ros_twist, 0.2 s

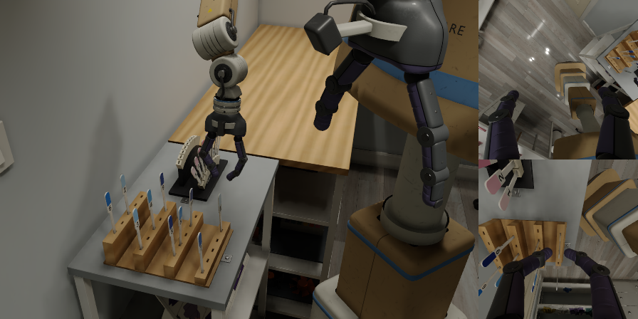R 257 -333 161, 14 14 -98, -71 71 0, 18, tips 0 -18 146, 0 17 146. L 369 178 536, 0 0 -100, 0 -100 0, 126, tips 0 75 146, 0 -74 147. Base. Camera 672 441 770, -43 -72 -54, -87 50 2

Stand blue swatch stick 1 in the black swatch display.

right_twist: {linear: {x: 0.060, y: 0.106, z: -0.060}, angular: {x: -0.01, y: 0.03, z: 0.00}}
right_gripper: {position: 0.018}
right_thumb: {thumb_x: 0.000, thumb_y: 0.000, thumb_z: 0.000}
right_index: {index_x: 0.000, index_y: 0.000, index_z: 0.000}
left_twist: {linear: {x: 0.000, y: 0.000, z: 0.000}, angular: {x: 0.00, y: 0.00, z: 0.00}}
left_gripper: {position: 0.126}
left_thumb: {thumb_x: 0.000, thumb_y: 0.000, thumb_z: 0.000}
left_index: {index_x: 0.000, index_y: 0.000, index_z: 0.000}
cmd_vel: {linear: {x: 0.000, y: 0.000}, angular: {z: 0.00}}
